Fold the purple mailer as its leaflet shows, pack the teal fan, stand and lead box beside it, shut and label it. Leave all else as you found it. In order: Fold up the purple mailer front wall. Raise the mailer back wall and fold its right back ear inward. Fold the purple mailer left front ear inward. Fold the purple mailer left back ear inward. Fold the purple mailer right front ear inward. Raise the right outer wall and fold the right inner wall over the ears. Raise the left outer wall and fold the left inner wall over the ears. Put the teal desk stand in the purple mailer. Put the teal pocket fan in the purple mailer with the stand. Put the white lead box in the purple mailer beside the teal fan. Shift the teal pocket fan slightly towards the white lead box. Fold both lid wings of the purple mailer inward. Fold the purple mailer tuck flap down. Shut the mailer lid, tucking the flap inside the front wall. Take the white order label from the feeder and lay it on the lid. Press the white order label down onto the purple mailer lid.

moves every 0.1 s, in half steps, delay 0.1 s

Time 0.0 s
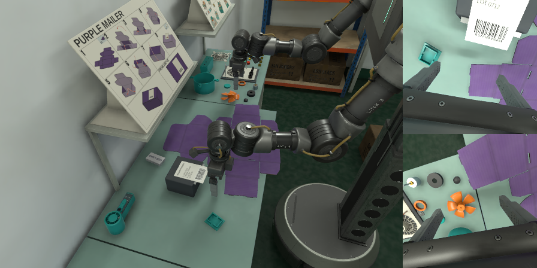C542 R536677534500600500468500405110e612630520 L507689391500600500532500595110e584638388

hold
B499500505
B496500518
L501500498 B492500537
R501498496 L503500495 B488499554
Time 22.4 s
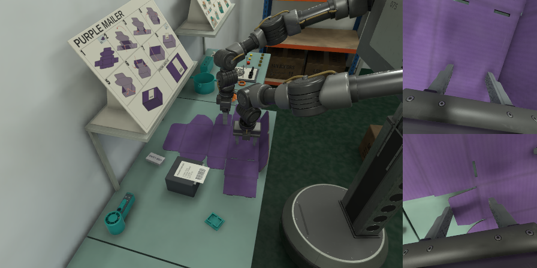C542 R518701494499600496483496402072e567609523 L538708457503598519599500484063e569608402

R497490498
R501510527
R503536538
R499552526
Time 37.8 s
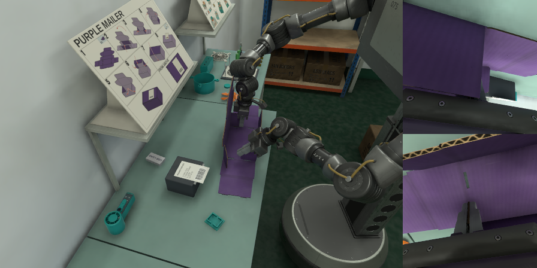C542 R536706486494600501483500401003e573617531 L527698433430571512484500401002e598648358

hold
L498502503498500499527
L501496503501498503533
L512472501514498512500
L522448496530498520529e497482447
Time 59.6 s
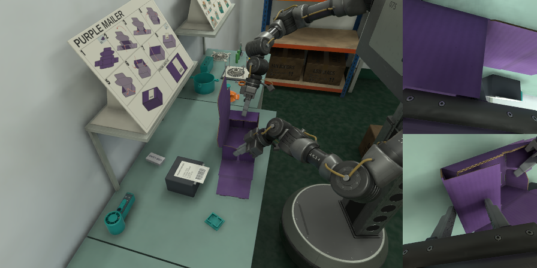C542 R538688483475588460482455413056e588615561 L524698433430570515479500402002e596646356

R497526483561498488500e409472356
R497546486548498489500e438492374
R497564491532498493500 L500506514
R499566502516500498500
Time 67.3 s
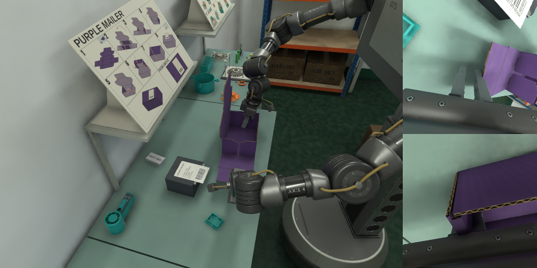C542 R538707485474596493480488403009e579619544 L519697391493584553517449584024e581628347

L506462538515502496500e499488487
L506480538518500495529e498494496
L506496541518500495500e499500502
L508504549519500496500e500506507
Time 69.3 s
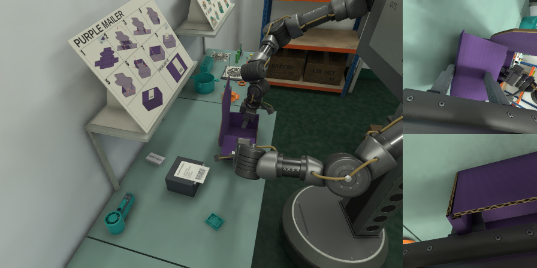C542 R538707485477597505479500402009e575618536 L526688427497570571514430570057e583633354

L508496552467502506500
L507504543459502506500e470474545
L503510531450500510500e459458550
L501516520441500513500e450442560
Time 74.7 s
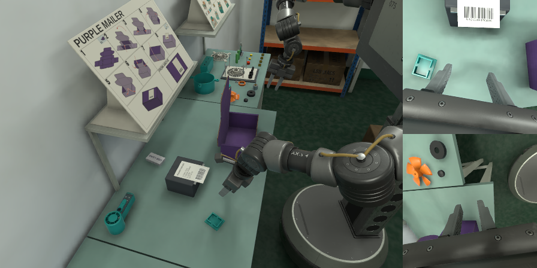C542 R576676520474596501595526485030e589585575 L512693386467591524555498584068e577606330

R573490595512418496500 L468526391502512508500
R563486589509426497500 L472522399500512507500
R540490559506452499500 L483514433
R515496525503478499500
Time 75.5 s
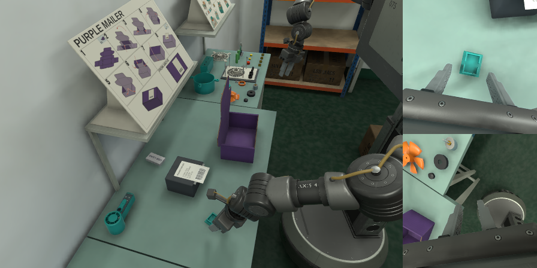C542 R592674542478597495586522547030e629581598 L504700360465589529563500577068e581607325

L483534522499500502474
L483540522
L488530511
L496518502
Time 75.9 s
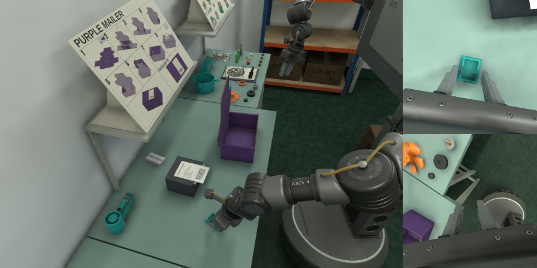C542 R593674542478597495586522547030e629581598 L502705364465589529564500577042e578610331

hold
R503500499
hold
hold
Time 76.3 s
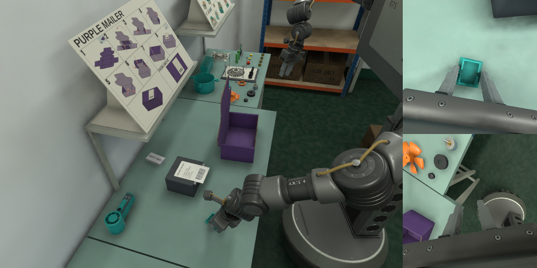C542 R593674542478597495586522547030e629581598 L502707364465589529563500577042e578612333

hold
hold
L501500498
hold
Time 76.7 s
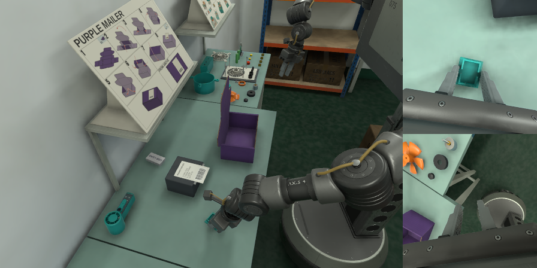C542 R592674542478597495586522547030e629581598 L502707364465589529563500577042e578612333

hold
hold
L500500500500500500497
hold
hold
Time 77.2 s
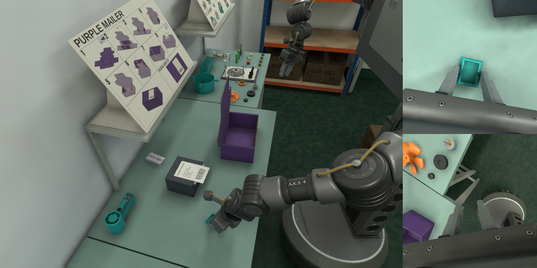C542 R592674542478597495586522547030e629581598 L502707364465589529563500577039e578612333

L500500500500500500497
hold
L500500500500500500497
hold
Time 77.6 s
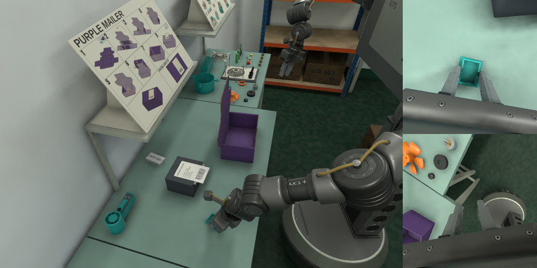C542 R592674542478597495586522547030e629581598 L502707364465589529563500577036e578612333

L500500500500500500497
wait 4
L506480502e502482479
L512458511502500501500e506470463
L520448545502502501500
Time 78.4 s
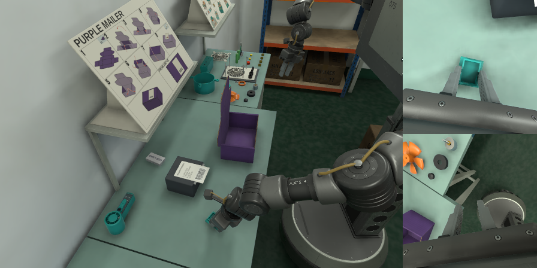C542 R592674542478597495586522547030e629581598 L502704364465589528563500577034e578611332

L532454585502504501500
L545456608502504501500
L552452605503502502500
L557448604503502502500e499488494
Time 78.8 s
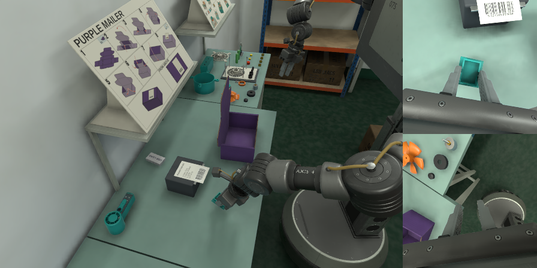C542 R592674542478597495586522547030e629581598 L509695380464588530565500576034e579607327

L560450601e491488506
L557452601502504501500e483490518
L555454605503504502500e480496530
L550460609e474498542
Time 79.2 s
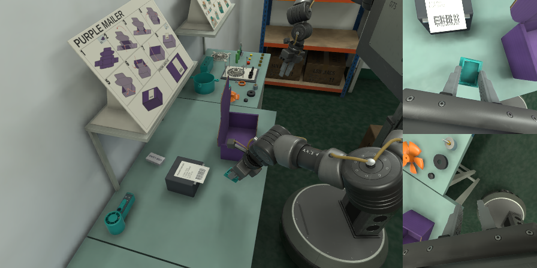C542 R593674542478597495586522547030e629581598 L521685401463587532566500575033e578605327

L546462614503502502500e468500558
L537470617
L527476620502502501500
L515486621502502501500
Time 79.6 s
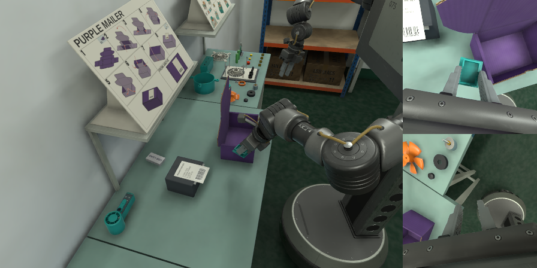C542 R593674542478597495586522547030e629581598 L530678423462586534567500575033e572605338

L502496625503502502500e470510608
L486508624e476510614
L477516612502502504500e484510610
L482512573
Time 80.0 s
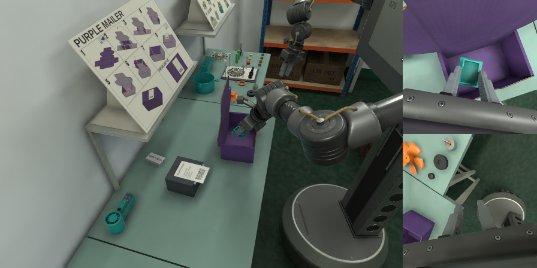C542 R592674542478597495586522547030e629581598 L529678448462585535567500574033e566607359

L493504529
hold
hold
hold
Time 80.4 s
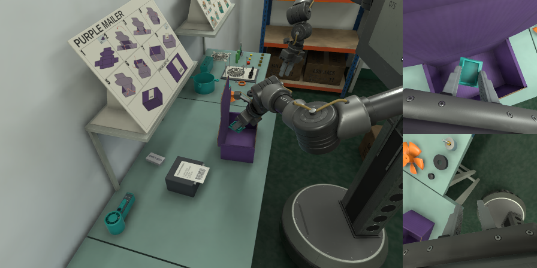C542 R592674542478597495586522547030e629581598 L527679455461585536568500573033e565608369

hold
hold
L502500501
hold
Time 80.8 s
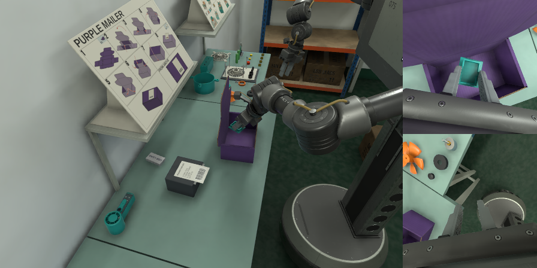C542 R592674542478597495586522547030e629581598 L527679455461585536568500573033e565608368

hold
L500500500
hold
hold
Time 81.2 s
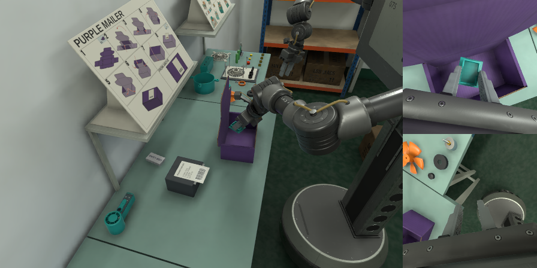C542 R592674542478597495586522547030e629581598 L528679455461585536568500573033e565608368

L496528502498486496500
L495556504496474492500
L496574507494468491500
L493574507494468491500
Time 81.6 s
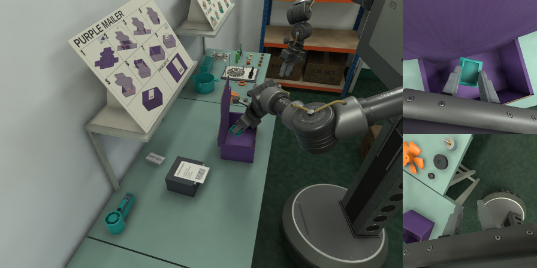C542 R593674542478597496586522547030e629581598 L527686455460587530559499581033e566611372

L493574507494466491500
L494570505494468491500
L497554505496474492500e516520554
L498538503498482496500e512510539
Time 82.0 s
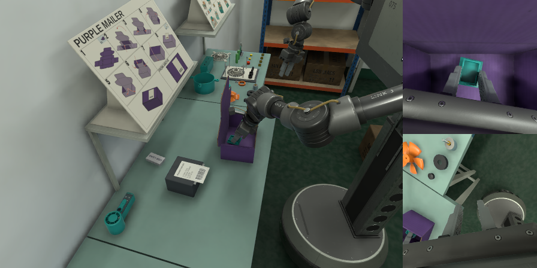C542 R592674542478597495586522547030e629581598 L525699457460590519542500591033e570619385

L497524501499488497500
L499520497498492499509
L500510500498496499500
hold
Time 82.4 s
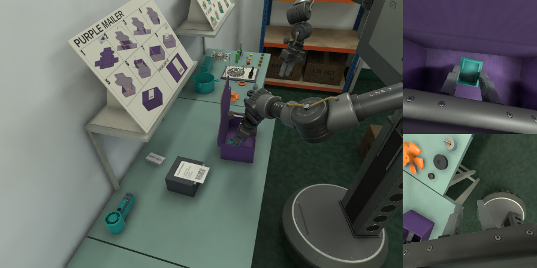C542 R593674542478597495586522547030e629581598 L525706457461591513532500595042e572620391

hold
hold
hold
hold
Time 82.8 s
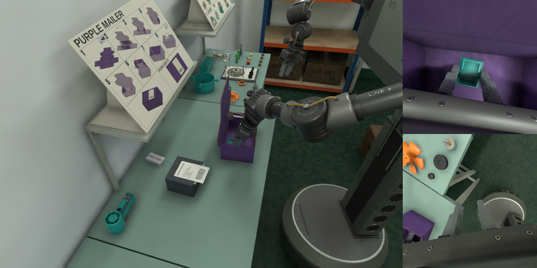C542 R592674542478597495586522547030e629581598 L525706457461591513532500595042e573621392

hold
hold
hold
L501500498
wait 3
L501472498
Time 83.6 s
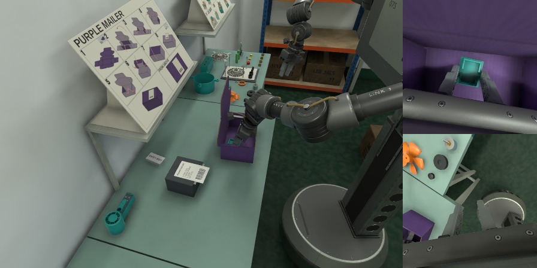C542 R592674542478597495586522547030e629581598 L525706457461591513532500595042e573621391

L503440499
L506408499
L513396495e475458480
L515402474498504499500
